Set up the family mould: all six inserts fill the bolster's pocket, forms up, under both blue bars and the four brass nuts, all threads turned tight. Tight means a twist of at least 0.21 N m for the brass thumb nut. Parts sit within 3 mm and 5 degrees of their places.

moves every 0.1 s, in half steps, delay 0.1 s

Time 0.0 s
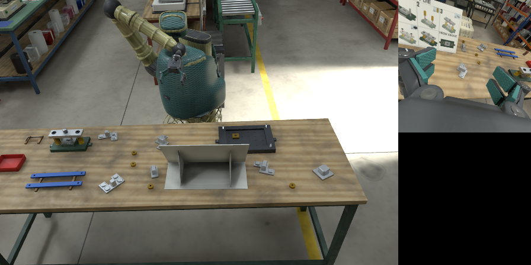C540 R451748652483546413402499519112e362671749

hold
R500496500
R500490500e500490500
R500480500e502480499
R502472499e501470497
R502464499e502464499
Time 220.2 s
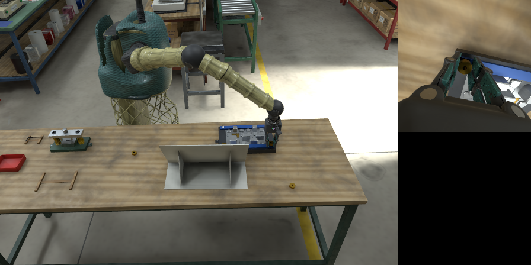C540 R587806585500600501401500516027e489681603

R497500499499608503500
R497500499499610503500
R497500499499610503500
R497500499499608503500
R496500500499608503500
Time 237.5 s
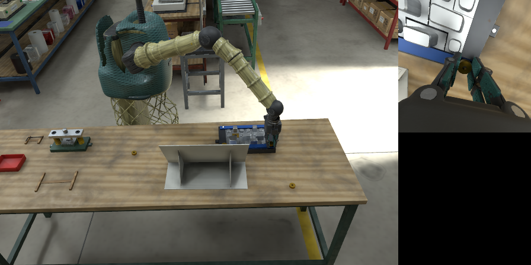C540 R587807585500600500600500499025e508676639

R498498501498556501500
R498498501501556502500
R498498501501554502500
R498498501499554503500
R498498501499554503500
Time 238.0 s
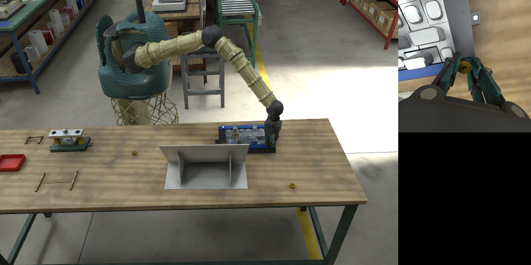C540 R587807585500600500584500446025e512678647

R498498501499554503500
R498498501500554500500
R498498501500556500500
R498498501501554502500
R498498501499554503500
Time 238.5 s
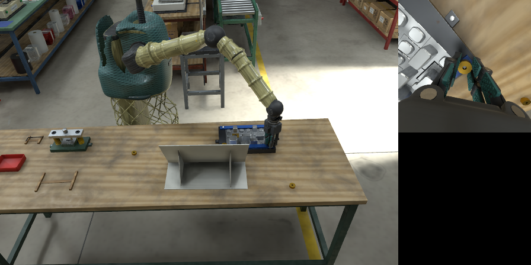C540 R587807585500600500546500411025e515681653

R498498501499556503500
R498498501500556500500
R498498501500556500500
R498498501500552500500
R498498501498540501500
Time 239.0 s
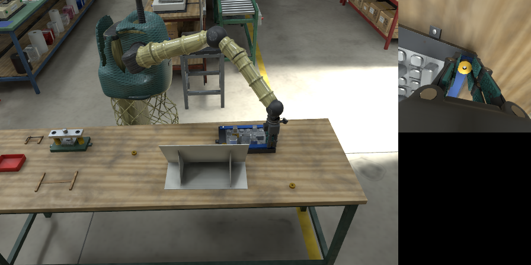C540 R587807585500600500501500400025e517684657

R498498501498528501500
R498498501500498500500
hold
hold
hold
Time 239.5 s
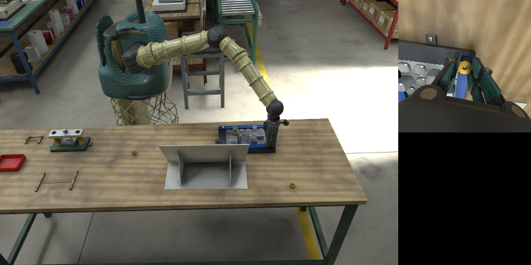C540 R587807585500600500485500401025e518685659

hold
R498498501500506500500
R498498501500514500500
hold
R498498501500506500500
hold
